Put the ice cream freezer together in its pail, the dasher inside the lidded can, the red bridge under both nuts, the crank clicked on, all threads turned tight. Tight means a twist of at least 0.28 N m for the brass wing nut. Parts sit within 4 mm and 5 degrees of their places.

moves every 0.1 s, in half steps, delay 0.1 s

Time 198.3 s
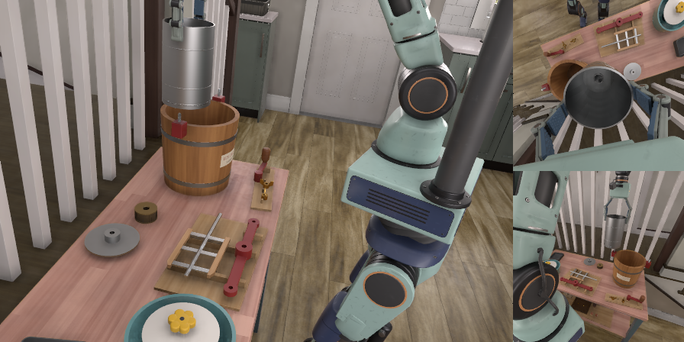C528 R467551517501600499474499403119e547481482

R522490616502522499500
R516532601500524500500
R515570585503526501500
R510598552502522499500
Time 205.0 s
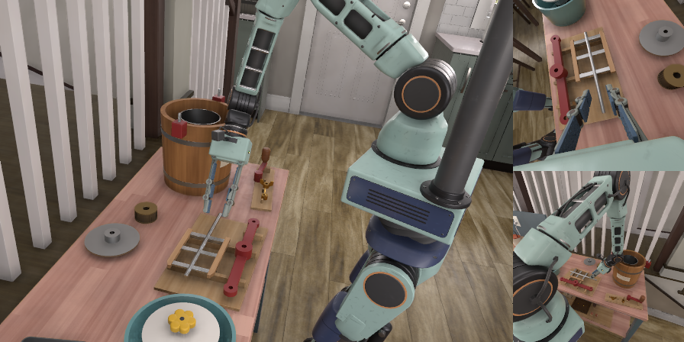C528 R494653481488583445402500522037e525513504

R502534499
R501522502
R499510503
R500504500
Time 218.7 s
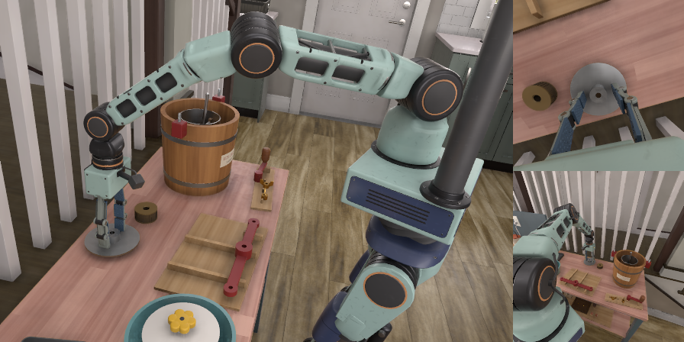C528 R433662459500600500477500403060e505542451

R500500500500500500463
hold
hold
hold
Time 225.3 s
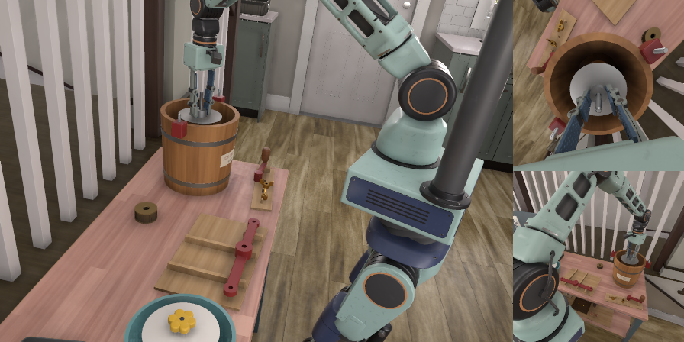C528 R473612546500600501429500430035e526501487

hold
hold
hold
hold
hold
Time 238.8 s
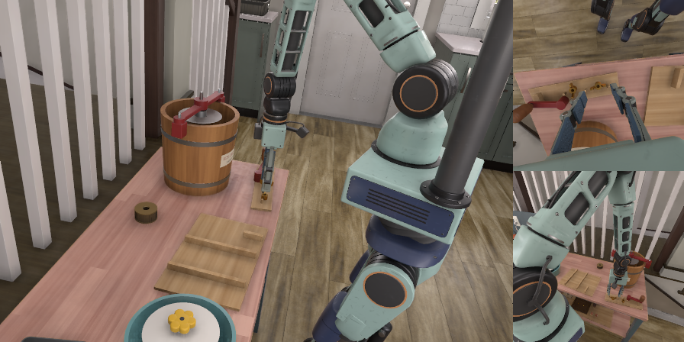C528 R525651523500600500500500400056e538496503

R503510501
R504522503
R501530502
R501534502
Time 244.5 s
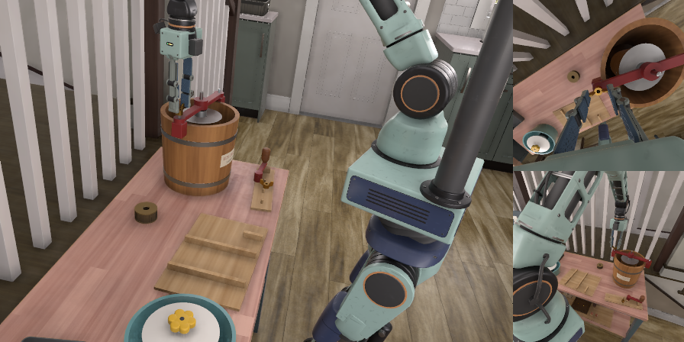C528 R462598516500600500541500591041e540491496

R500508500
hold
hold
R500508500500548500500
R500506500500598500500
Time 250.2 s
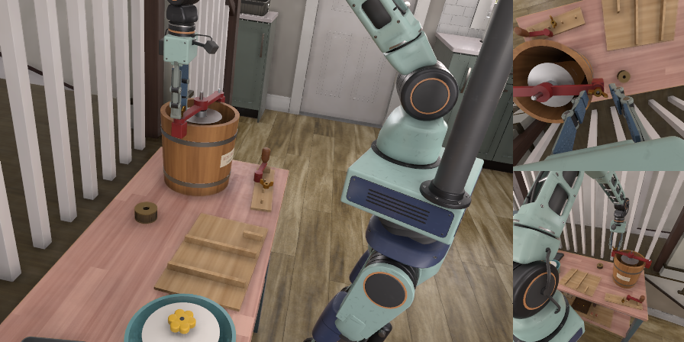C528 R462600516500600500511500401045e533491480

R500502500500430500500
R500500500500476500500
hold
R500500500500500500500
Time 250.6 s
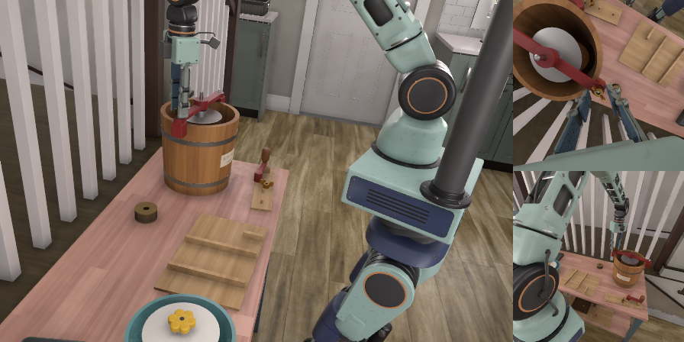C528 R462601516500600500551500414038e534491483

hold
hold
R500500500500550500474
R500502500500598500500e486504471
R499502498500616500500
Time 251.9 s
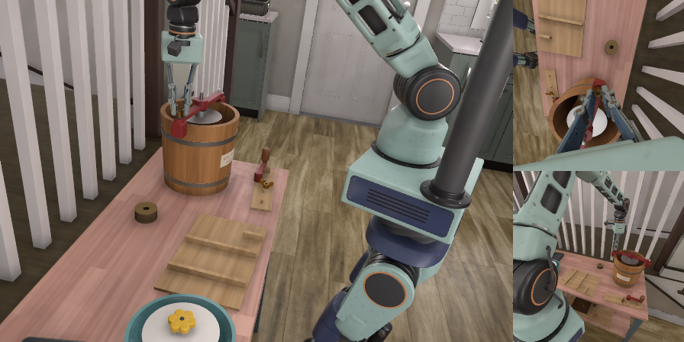C528 R462601516500600501400500500017e527495468

R495500496500620500500
R495500496500618500500e483522468
R495500496498616501500
R495500496498618501500
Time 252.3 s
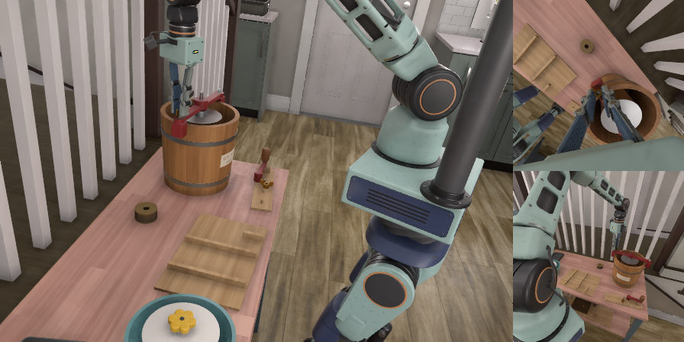C528 R462601516500600500436500577017e524499461

R495500496500620500500
R495500496500620500500e481526469
R495500496500618500500
R495500496500616500500
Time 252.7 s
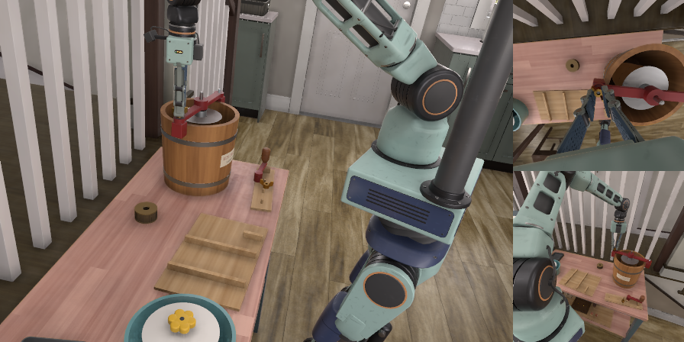C528 R462601516501600500520500598017e520504456

R495500496500610500500
R495500496500568500500
R495500496500524500500
hold
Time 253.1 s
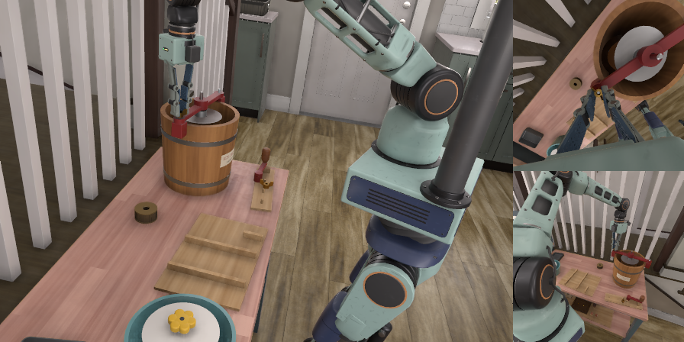C528 R462601516501600500567499575017e518507453

hold
R495500496498448501534
R496500497498398501500e510482518
R496500497499378503500
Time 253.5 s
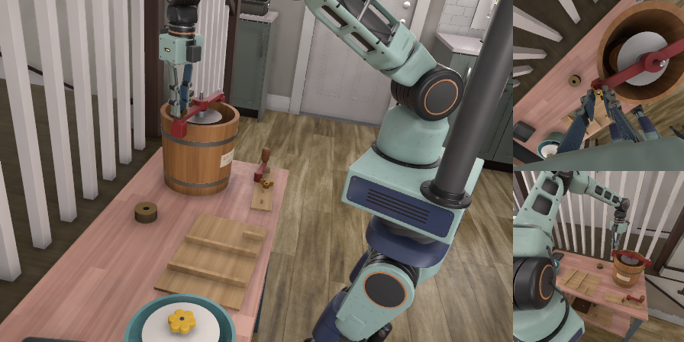C528 R462601516500600500537500593027e519505455

R500502500501378502500
R501500502501378502500
R501498502500380500500
R500500500500378500500
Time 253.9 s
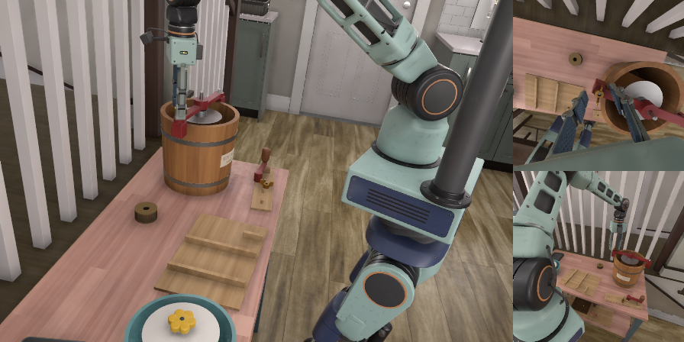C528 R462601516500600500449500586051e523500460

R500500500500382500500
R501500502500382500500e513484525
R501498502500380500500
R500500500500380500500
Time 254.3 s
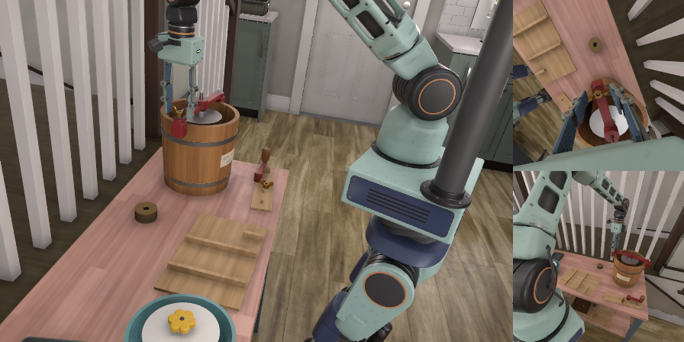C528 R462601516500600500401500514051e526496466

R500500500498380501500
R500500500498380501500
R500498500500380500500
R500500500501380502500
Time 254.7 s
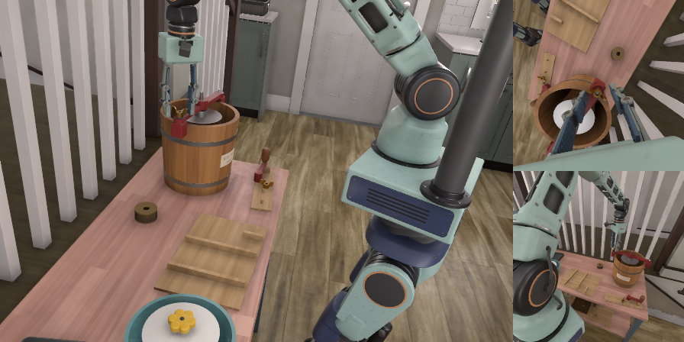C528 R462601516500600500427500432051e529493473

R500500500501380502500e513492525
R503500501500382500500
R500500500500380500500
R499498503500380500500
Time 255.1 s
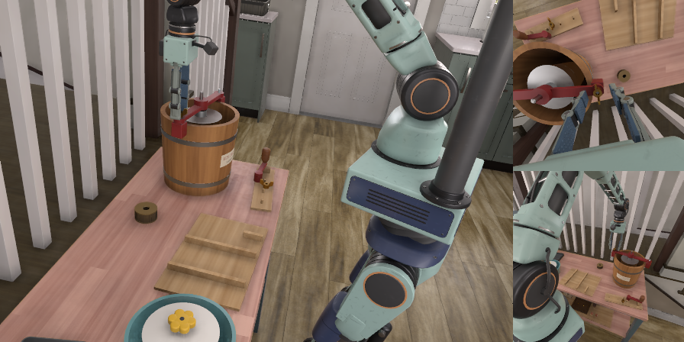C528 R462601516500600500508500400051e532491479

R500500500500380500500
R500500500500380500500
R500500500500380500500
R500500500500382500500e508500523
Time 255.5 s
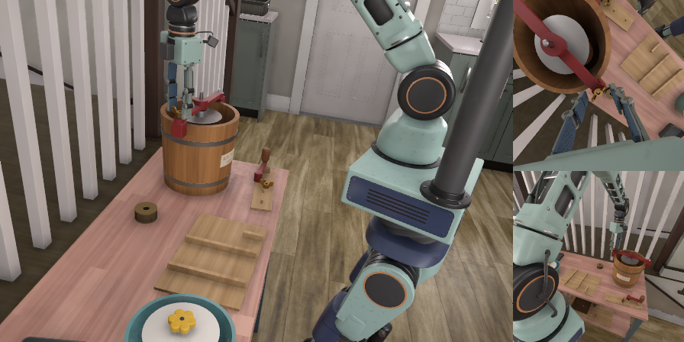C528 R462601516500600500583500444051e535491486

R500500500500378500500
R500502500500378500500
R501500502500380500487
R501500502500382500500
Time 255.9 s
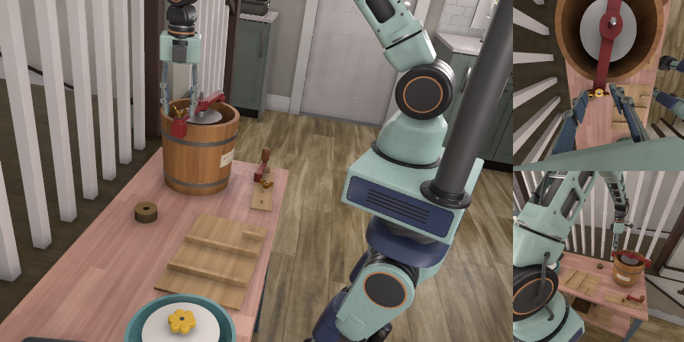C528 R462601516500600500595500531051e537491492

R500500500500390500500
R500502500500428500500
R500500500500474500500
hold
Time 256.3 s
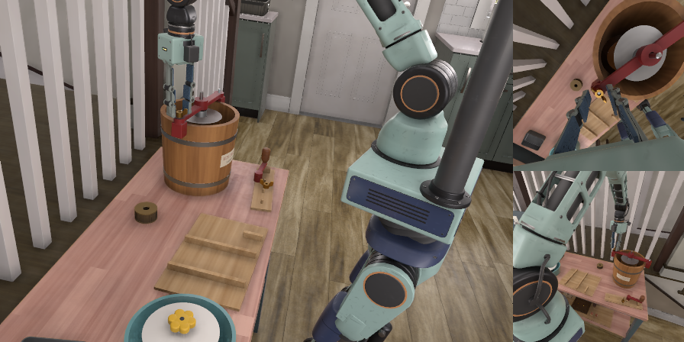C528 R462601516500600500566500575038e539492496

hold
hold
hold
R500500500500550500474
R500500500500600500500e488496470
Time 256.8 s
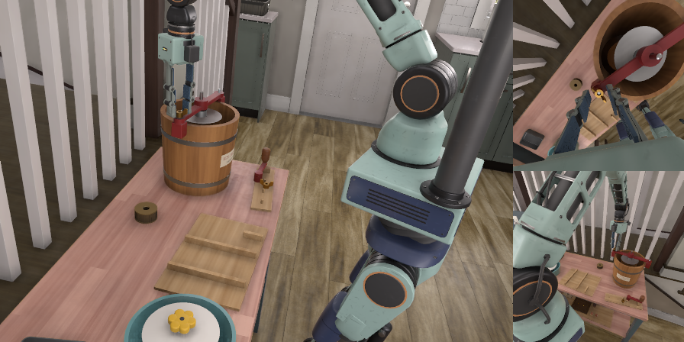C528 R462601516500600500576500565037e538492495

R499500498500618500500
R499500498500620500500
R499500498500620500500
R497500499500622500500
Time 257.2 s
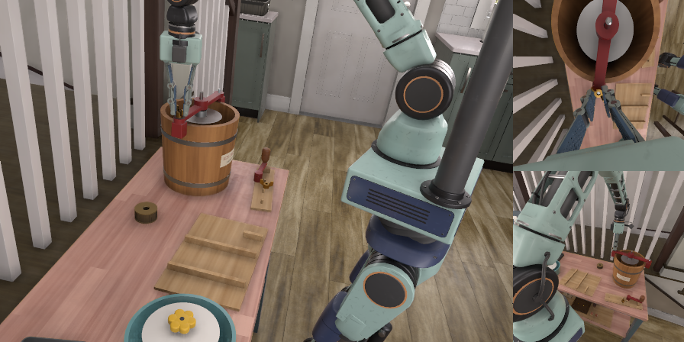C528 R462601516500600500598500481017e536491489

R497500499500620500493
R497500499500618500504
R496500497500622500500e485502465
R497500499500618500500
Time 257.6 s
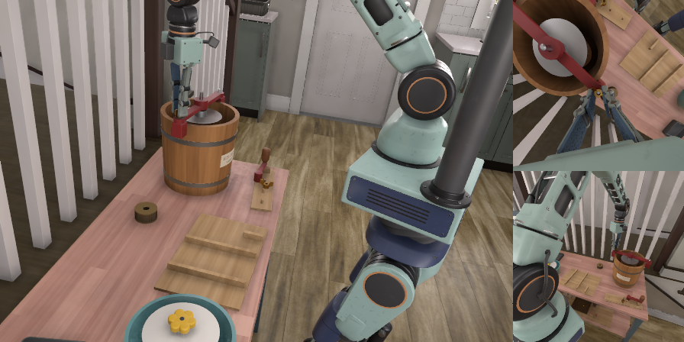C528 R462601516500600499546499411017e533491482

R496500497500618500500
R496500497500622500500
R496500497500622500500
R496500497500620500500
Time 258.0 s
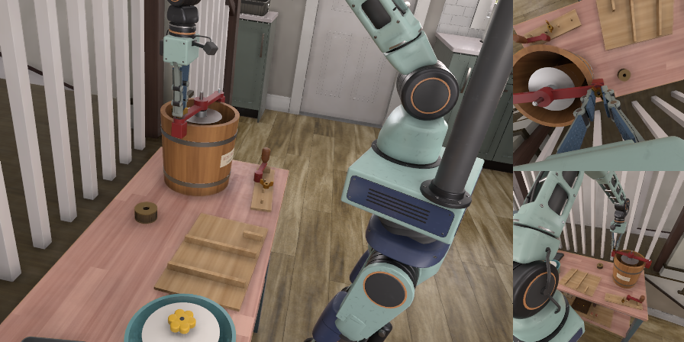C528 R462601516500600500461500408017e531492476

R496500497500622500500e483512464
R496500497500620500500
R496500497500622500500
R496500497500620500500
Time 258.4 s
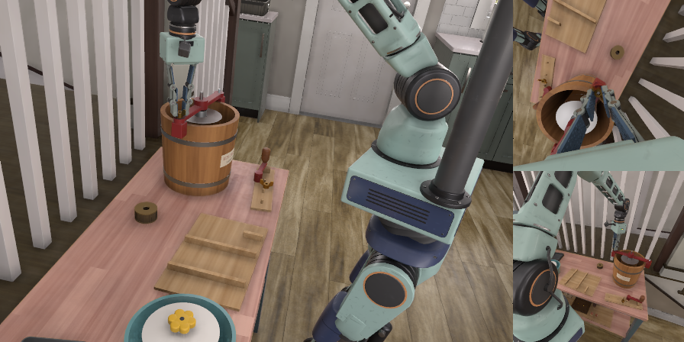C528 R462601516500600500403500474017e528494469

R496500497499620498500
R496500497499620498500
R496500497500620500500e484520466
R496500497500622500500
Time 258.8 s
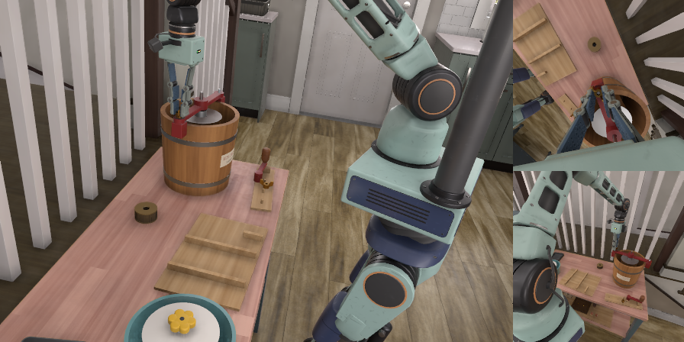C528 R462601516500600500419500559017e524498463

R495500496500620500500
R495500496500618500500
R495500496500618500500
R495500496499620498500e482528471
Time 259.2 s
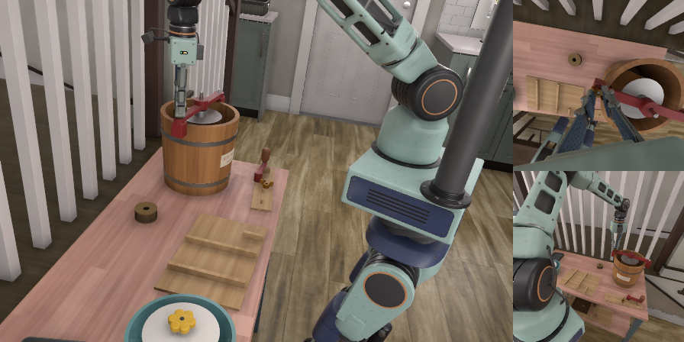C528 R462601516500600500496500600017e521502458

R495500496499622498500
R495500496500612500500
R495500496500570500500
R495500496500524500500
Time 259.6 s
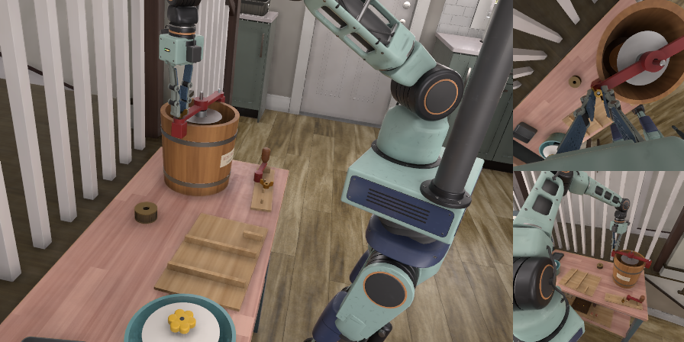C528 R462601516500600500565500576017e518507453

hold
hold
R495500496500448500534
R495500496500400500500e510482515
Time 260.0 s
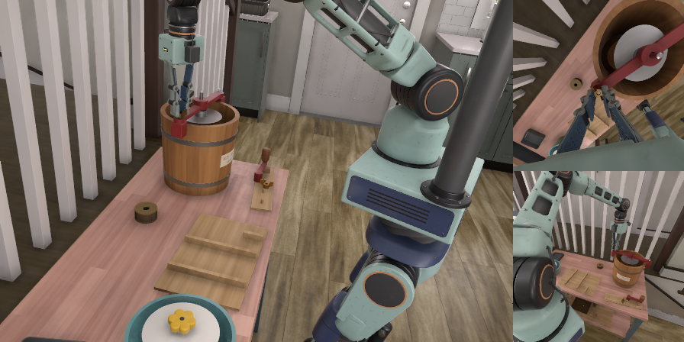C528 R462601516501600500556499583020e519506454

R498502496499380503500
R503502501498378501500
R502500504500378500500
R501500502501378502500
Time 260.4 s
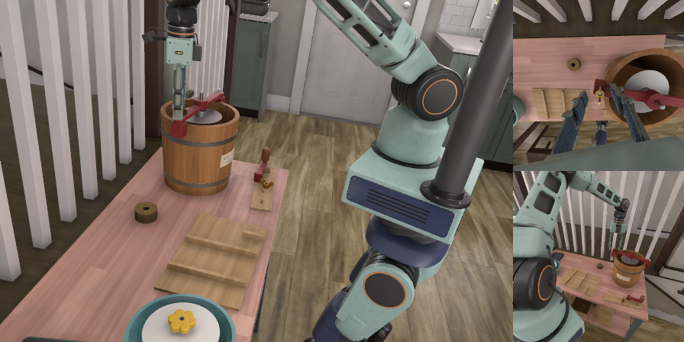C528 R462601516500600500470500595051e522501459

R500500500501380502500e515480524
R500498500500380500500
R499500498500378500500
R500500500500380500500
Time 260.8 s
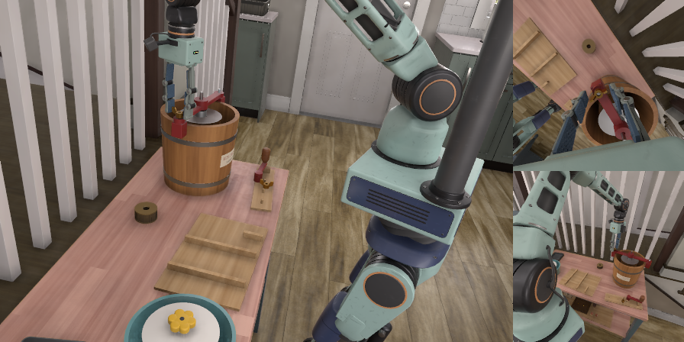C528 R462601516500600501406500535051e525497465

R503500501500382500500
R500500500498380501500
R500500500498380501500e513488527
R500498500500380500500
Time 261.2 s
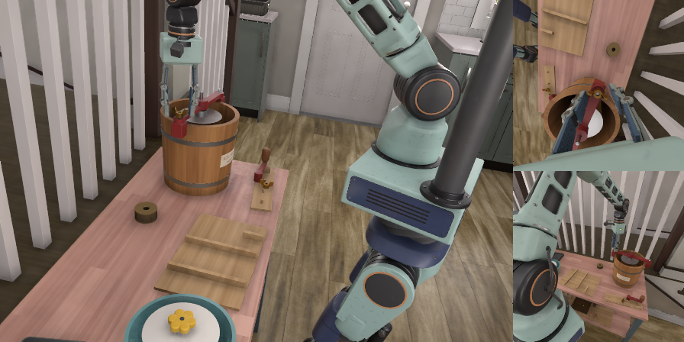C528 R462601516500600500414500449051e528494471

R500500500500382500500
R499500503500382500500
R501500502500380500500
R500500500500380500500
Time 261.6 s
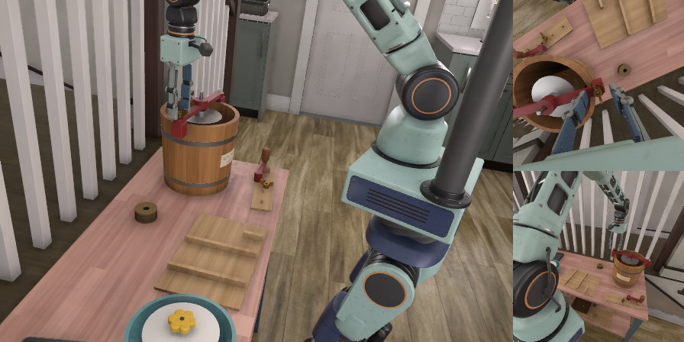C528 R462601516500600500486500401051e531492478

R500500500500380500500
R500500500498378501500
R500500500498380501500e512496523
R501500502500380500500
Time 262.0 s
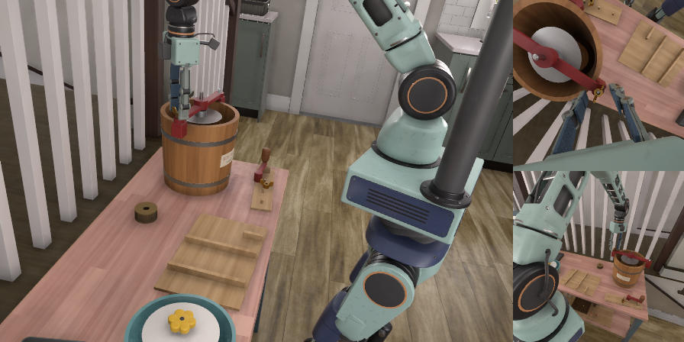C528 R462601516500600499568500427051e534491484

R500500500500378500500
R500500500500380500500
R500500500500382500500
R502500499500382500487
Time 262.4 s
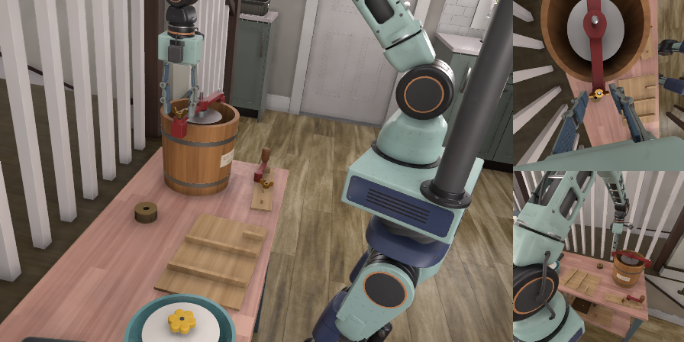C528 R462601516501600500600499509051e536491490

R500500500500380500500
R501500502500386500500
R500500500498430501500
R500500500498476501500
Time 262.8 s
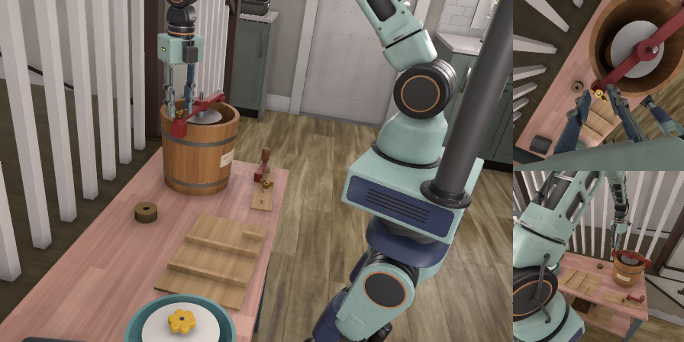C528 R462601516500600500567500574038e538492496

R500500500
hold
R500500500500508500474
R500500500500550500500
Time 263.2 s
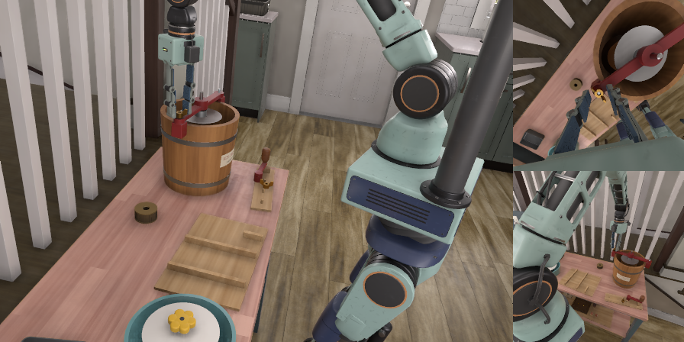C528 R462601516500600500568500574037e539492496

R500500500500596500500
R499500498500618500500e485498465
R499500498500618500500
R499500498500622500500
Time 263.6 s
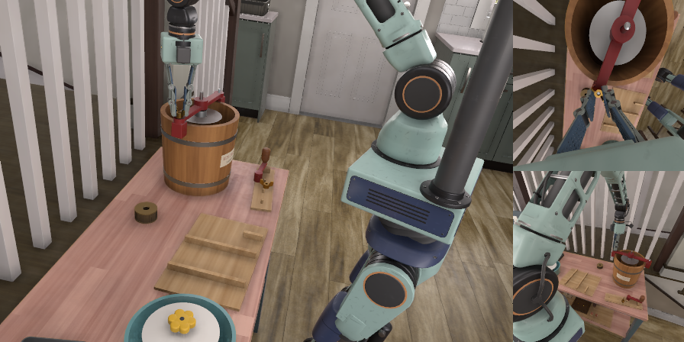C528 R462602516500600500600500505017e536491490

R497500499500622500493
R497500499500622500504
R497500499500622500500
R497500499500620500500
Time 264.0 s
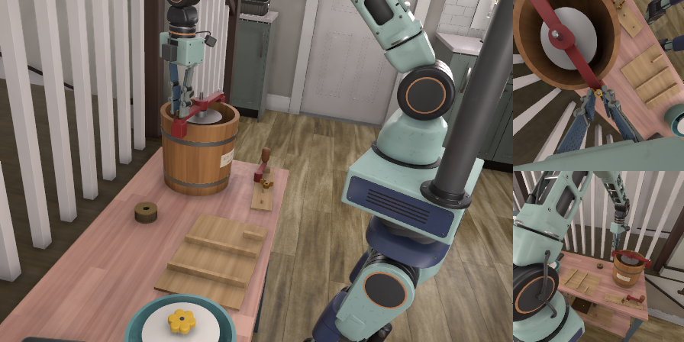C528 R462602516500600499565500424017e534491484

R496500497500620500500e484504463
R496500497500622500500
R496500497500622500500
R496500497500620500500
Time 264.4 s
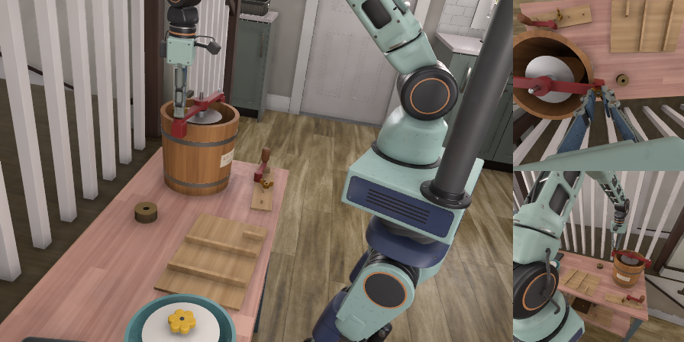C528 R462602516500600500482500402017e531492477

R496500497500622500500
R496500497500618500500
R496500497500620500500
R496500497500618500500e482514467
